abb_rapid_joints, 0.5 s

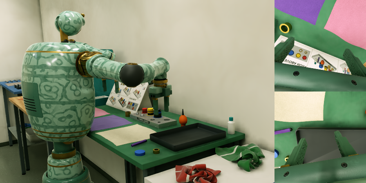R joints 116 105 -112 130 -131 109 -99, 289 -446 976, 0 1 -100, 100 0 0, 62. L joints 114 30 -110 111 125 -88 103, 431 108 1004, 1 -1 -100, 0 100 -1, 110. Torso joints 336. Base. Camera -801 -1448 1336, 67 72 -17, 72 -69 -5
T_ROB_R: MoveAbsJ [115.8,104.8,-112.2,130.3,-130.7,108.8,-98.6], vmax, fine, tool0;
T_ROB_R: g_MoveTo 62.2;
T_ROB_L: MoveAbsJ [113.7,30.1,-110.3,111.0,124.9,-87.6,102.7], vmax, fine, tool0;
T_ROB_L: g_MoveTo 110.0;
Set_torso [335.5];
Set_base [0.0,0.0,0.0];

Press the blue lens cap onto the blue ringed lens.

T_ROB_R: MoveAbsJ [111.2,125.6,-106.9,131.6,-135.8,111.4,-110.5], vmax, fine, tool0;
T_ROB_L: MoveAbsJ [113.7,30.1,-110.3,111.1,124.9,-87.6,102.8], vmax, fine, tool0;
Set_base [0.2,0.1,0.0];
